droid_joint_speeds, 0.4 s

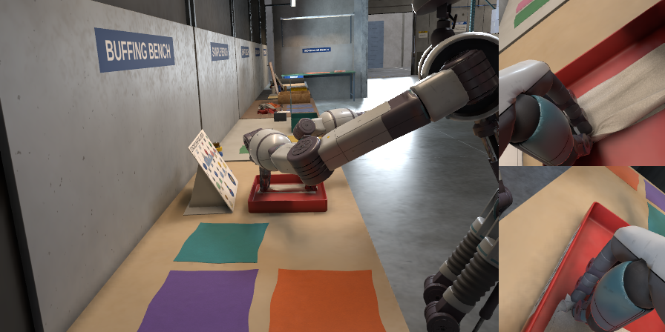R joints 61 56 -53 102 98 -75 -72, 580 -245 34, 0 -1 -100, -24 97 -1, 0, tips 21 51 152, 29 67 154, 6 66 153. L joints 81 9 -70 68 73 -58 -28, 770 -204 36, 1 0 -100, -23 97 0, 0, tips 22 -51 151, 29 -70 154, 6 -68 152. Torso joints 490. Base. Camera 208 1539 586, 33 -91 -24, -94 -33 -5

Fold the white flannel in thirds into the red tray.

[0.00, 0.00, 0.00, 0.00, 0.00, 0.00, 0.00, 0.88, -0.004, -0.062, 0.015, 0.002, 0.050, 0.010, 0.000, 0.027, 0.005, 0.00, 0.00, 0.00, 0.00, 0.00, 0.00, 0.00, 0.88, -0.006, 0.055, 0.015, 0.001, -0.037, 0.010, 0.000, -0.022, 0.008, 0.000, 0.000, 0.000, 0.000]
